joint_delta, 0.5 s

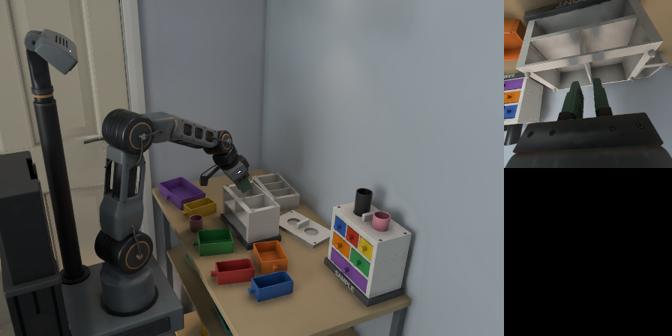R joints -23 2 115 -20 37 37, 486 141 178, 49 -1 -87, 2 100 0, 20. Torso joints 371. Base. Camera -142 -1053 870, 44 79 -42, 88 -47 2

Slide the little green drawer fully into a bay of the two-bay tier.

R494484510500509504504 B500500500
